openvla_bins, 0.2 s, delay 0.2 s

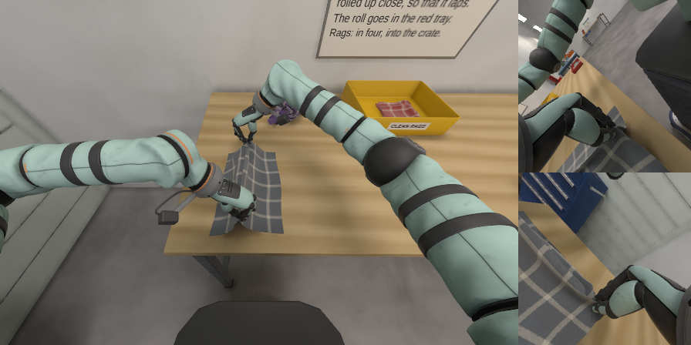R -42 -97 569, -2 61 79, -100 -2 -1, 0, tips 12 28 105, 18 40 105, 4 40 106. L -38 96 420, 3 61 79, -100 -1 4, 0, tips 12 -31 104, 18 -41 105, 4 -39 106. Base. Head 0 42. Camera 468, 0 -61 -79

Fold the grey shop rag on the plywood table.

124 120 117 128 127 128 0 128 128 128 128 128 128 128 128 128 125 120 117 128 127 127 0 128 128 128 128 128 128 128 128 128 128 128 128 128 128
